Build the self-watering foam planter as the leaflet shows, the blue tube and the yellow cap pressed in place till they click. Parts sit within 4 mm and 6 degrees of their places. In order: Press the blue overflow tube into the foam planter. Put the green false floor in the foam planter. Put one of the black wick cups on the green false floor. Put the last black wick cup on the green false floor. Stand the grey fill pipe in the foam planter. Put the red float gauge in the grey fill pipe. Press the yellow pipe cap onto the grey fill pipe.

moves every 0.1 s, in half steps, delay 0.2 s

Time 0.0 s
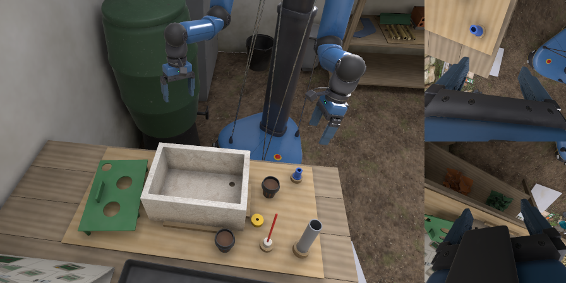C549 R464675456495598481587513548094e503637535 L583675407482597482497518598094e606645492

hold
R500494500 L500494500
R500480500e500482500 L500480500e500482500
R500464500e500464500 L500466500e500464500
R500458500e500458500 L500460500e499456502
R501466503e502462501 L501466503e501462503
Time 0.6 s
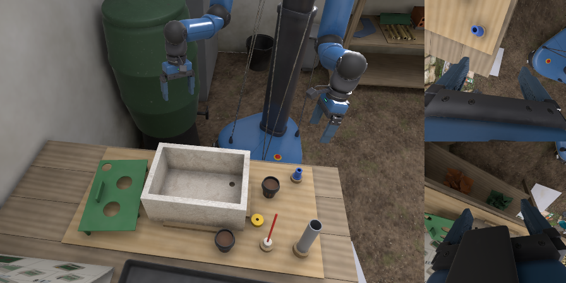C549 R463671456495598481587513548094e503633535 L583671407482597482497518598094e605641491

R501480503e501476503 L501478503e501476503
R500494500
hold
hold
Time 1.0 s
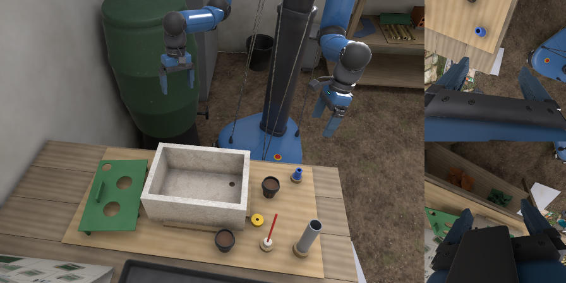C549 R464666456495598481587513548094e503628535 L583666407482597482497518598094e606636492

hold
hold
hold
hold
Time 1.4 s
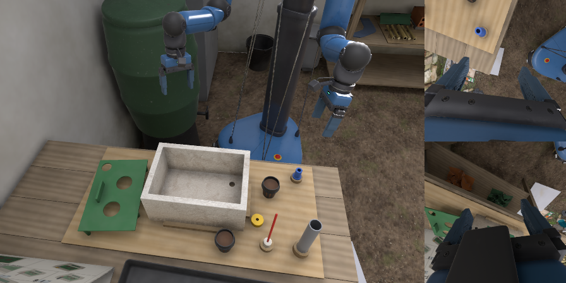C549 R463666456495598481587513548094e503628535 L583666407482597482497518598094e606636492

B501500500
B504500502
B508501504
B512501506
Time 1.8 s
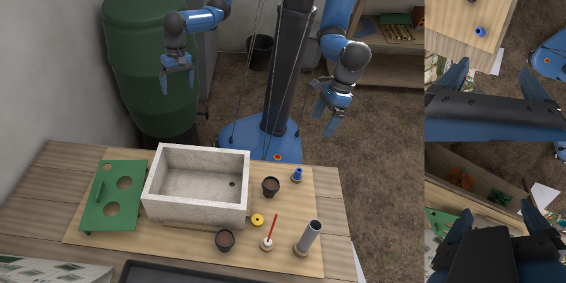C549 R463666455495598481587514548094e502628535 L583666407482597482497518598094e605636491

B516502508
B519502510
B522502512
B526503514
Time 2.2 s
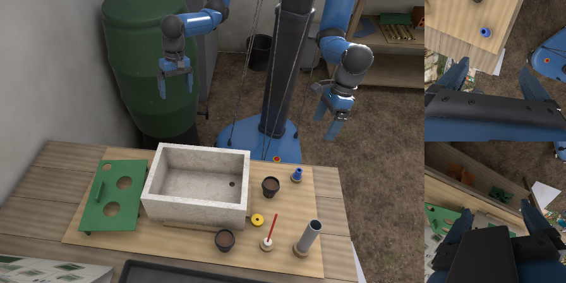C549 R463666448495598481586514550094e500628530 L583666402483597482495518598094e604636488

B529503515
B530503516
B532503517
B534504518
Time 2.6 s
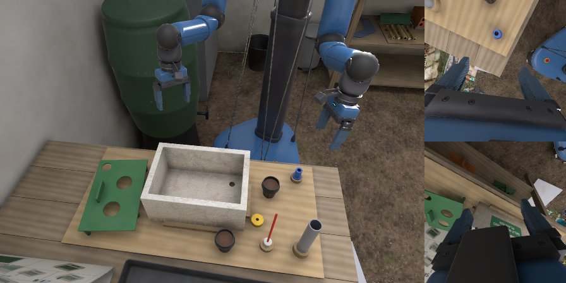C549 R461666431496598481583513554094e494628513 L584666391483597481490518598094e600636477

B535504518
B535504518
B536504518
B536504519
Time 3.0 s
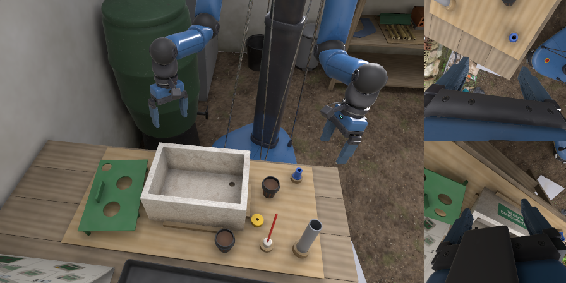C549 R461666411497598481580513558094e489628495 L585666378485597480484518597094e597636465

B534504519
B533504518
B532503516
B530503515
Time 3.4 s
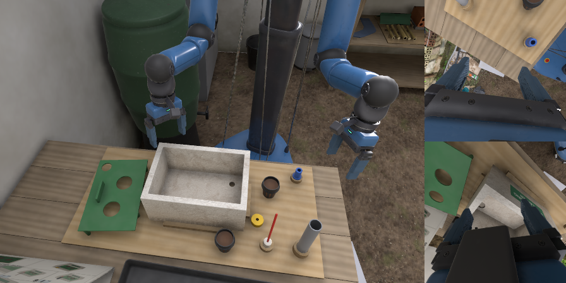C549 R461666391499598481577513563094e485628476 L588666365486597479479517596094e594636453

B527503514
B524503513
B521502511
B518501509
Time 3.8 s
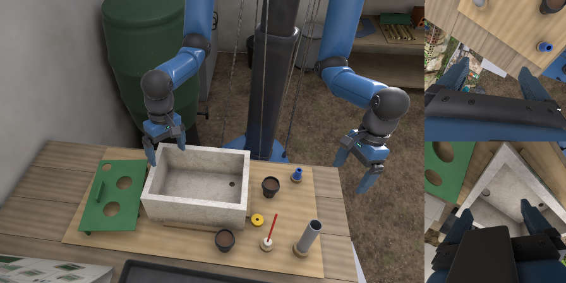C549 R462666375499598481574513566094e483628462 L590666355487597479475517595094e593636443

B514501508
B510501506
B506501503
hold
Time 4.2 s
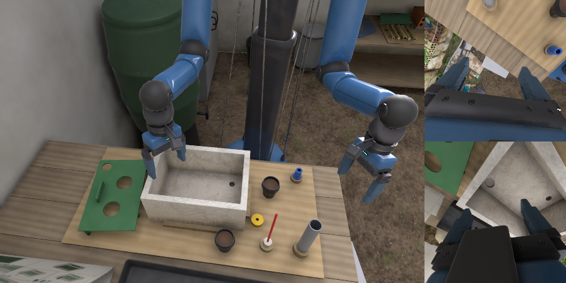C549 R463667367500598481572513568094e481628454 L591666349487597478472517594094e592636437

hold
hold
R478502503497484501460 L490508522500494500460
R454508505494464504460 L475520544501486503460
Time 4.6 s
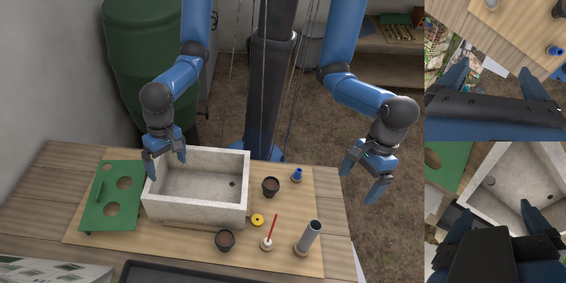C549 R464666367500598481572513568094e481628453 L592666349487597478472518594094e592636437

R432514505493440508460 L461534571504470508460
R421516507491418512500 L450542592504456512500
R420514509490408516500 L444548601505450517460
R426512510489408519461 L446550602504448518500
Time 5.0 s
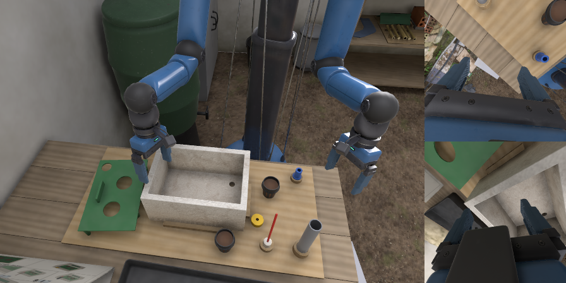C549 R450669367504597477535521591078e476628454 L584673364487597478451514586077e590637454

R433512508490408522500 L449554594503452520500
R436514507493406525500 L454554581503462520500
R435514504492408527500 L468544554502476513500
R433516503494408528500 L482532525502488507500
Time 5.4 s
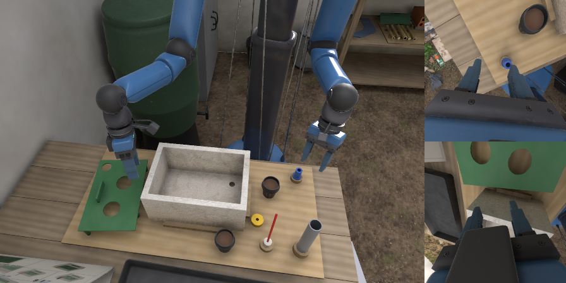C549 R434672369507596473464527589040e469626453 L572685384482595474424503564052e594633478

R430518506495410532500 L493516508
R425518507492410533500 L497504501500498500500
R421522506492414533500
R421526506495422532500
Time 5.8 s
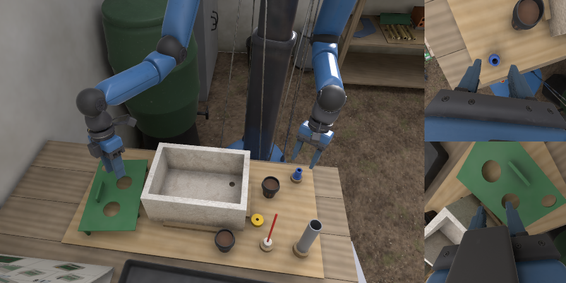C549 R419676370504596472411517543039e462623452 L569689387481595474420500560052e596632481

R441524504496446524500
R468520501497470514500
R487512500500486506500
hold
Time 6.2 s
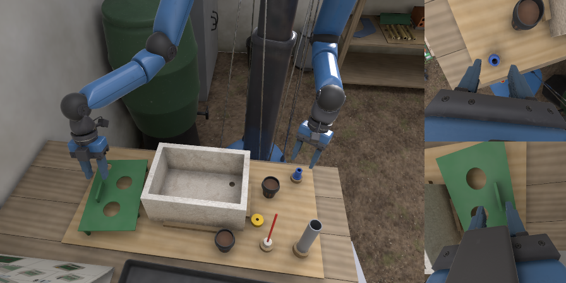C549 R406682370501595469400501502039e456619450 L569689388481595474420501560052e596632481

L502500501
hold
L500502500
L499514497
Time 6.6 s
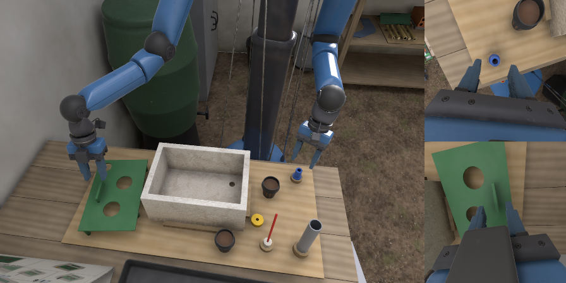C549 R406682370500595469400500500039e456619450 L570689388481595474420500560052e596632481

L498530495
L496544494
L495550492
L496538494
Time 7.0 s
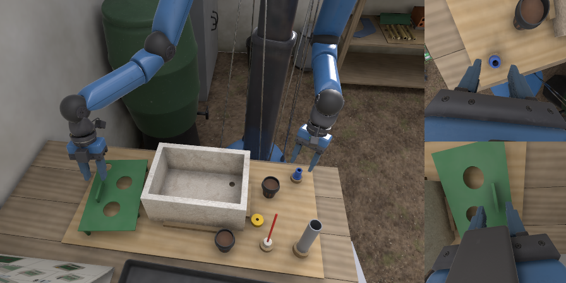C549 R405682370500595469400500500039e456619450 L569695387481595474420500560052e596633480

R500500500 L499522497
L500510500
hold
hold
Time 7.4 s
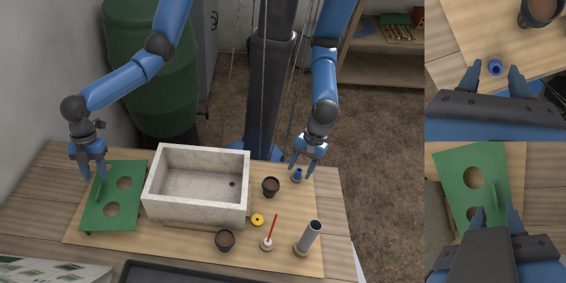C549 R406682370500595470400500500039e456619450 L568701386481595474420500560052e596633478

L500500500500500500460
L500500500502500501460
L500500500500500500460
hold
L500498500500500500460
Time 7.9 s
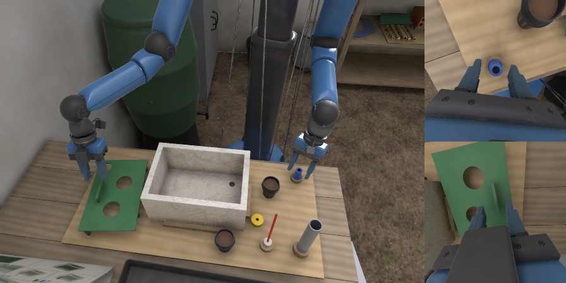C549 R406682370500595469400500500039e456619450 L568701386481595474420500560042e596633478

L500498500500500500472
hold
hold
L502498501
L502488501
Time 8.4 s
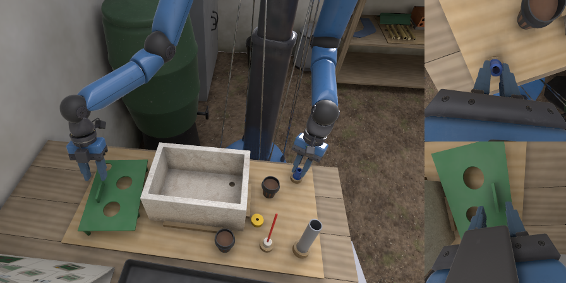C549 R405682370500595469400500500039e456619450 L568701386481595474420500560021e596633478

L499476502
L499454502
L500428500
L500404500
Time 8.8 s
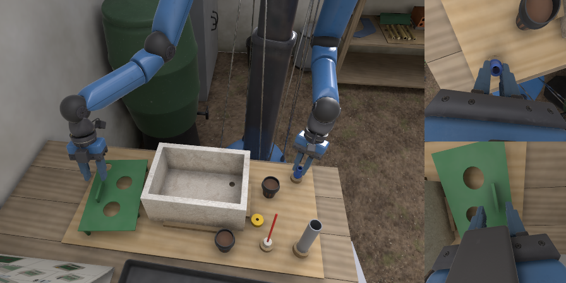C549 R405682370500595469400500500039e456619450 L568696386481595474420501560021e596633479

L498390499
L488386498
L475392497502502501500
L455418494500504500500
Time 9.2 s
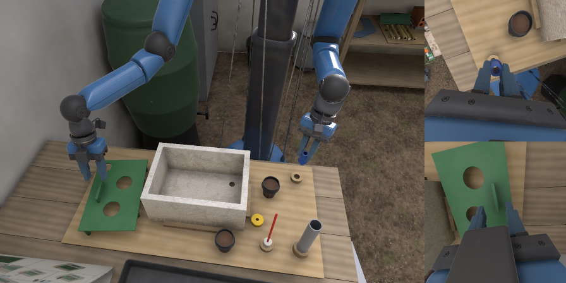C549 R406682370500595469400500500039e456619450 L567672386481595473420501559021e596633477

L435446491497512497500
L416474486489538483500
L404496482480564472500
L403504480479578465500
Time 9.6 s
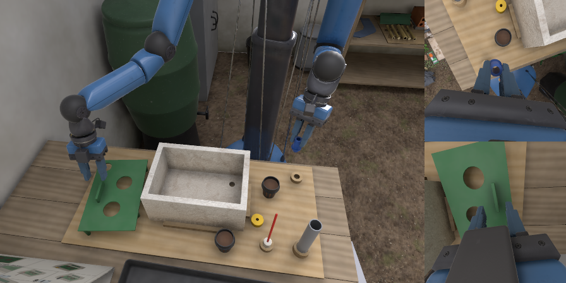C549 R406682370500595469400500500039e456619450 L557660384482595473425504566021e597635469

L412506479480584461500
L421506478483586458500
L428506476488586455500
L432506477495586456500
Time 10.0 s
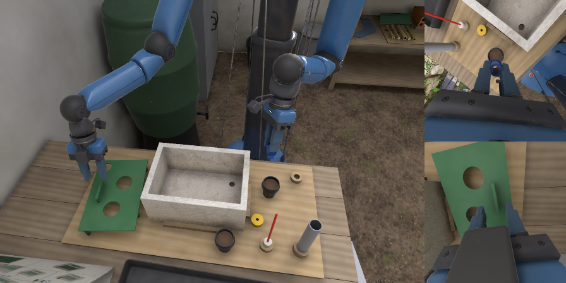C549 R405682370500595470400500500039e456619450 L537661379491594467480531593021e592637454

L435506479501586456500
L437506479507586456500
L437506479511586457500
L438506482519586460500
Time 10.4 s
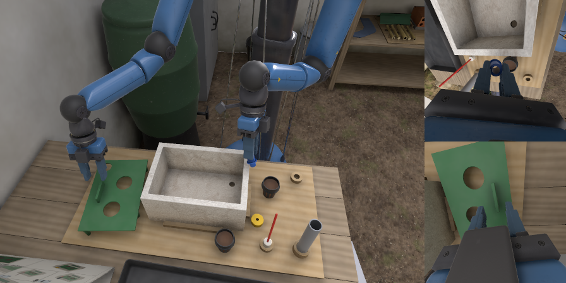C549 R406682370500595469400500500039e456619450 L520663373504595468559523578021e575635439

L440508485525584460500
L440512485532584465500
L443518488537584469500
L451532493542582473500
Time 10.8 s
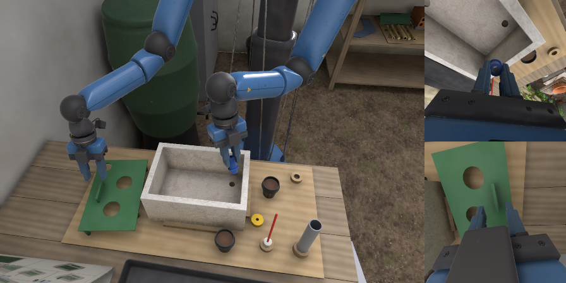C549 R405682370500595469400500500039e456619450 L506665369516597481596489526021e558628427

L462548499547582477500
L490562509551580482500
L514572520553576487500
L529572525551566493500
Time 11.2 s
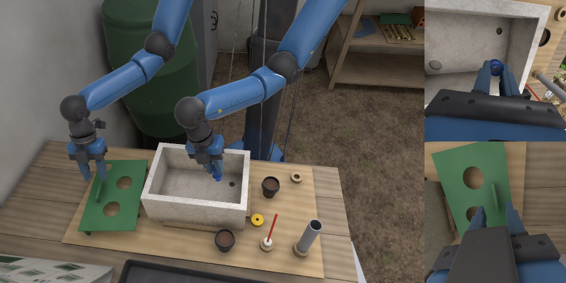C549 R405682370500595469400500500039e456619450 L499675369528596503588475459021e545617416

L534564523546556495500
L531556520539546499500
L520544516525530501500
L512530509513514500500
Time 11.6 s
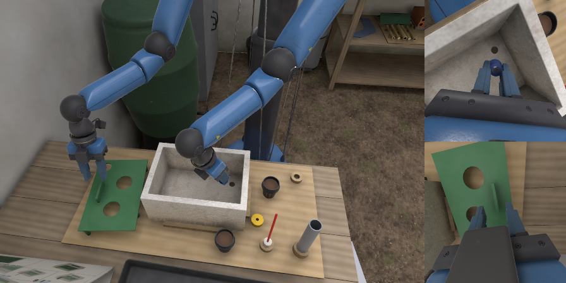C549 R406682370500595469400500500039e456619450 L505690374537590522560495420021e541610410

L505514504
hold
L502498501500500500500
hold
